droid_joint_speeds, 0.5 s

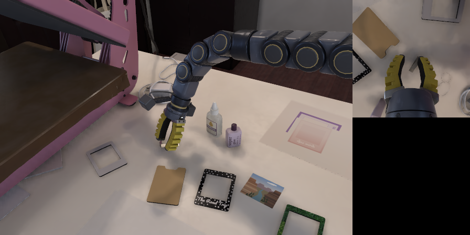R joints -3 33 -11 1 23 24 101, 529 298 39, -8 44 -89, 99 15 -1, 30. Camera 15 448 536, 73 -26 -63, -38 -92 -7

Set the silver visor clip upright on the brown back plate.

[-0.05, -0.06, 0.02, 0.10, 0.07, -0.13, 0.22, 0.68]
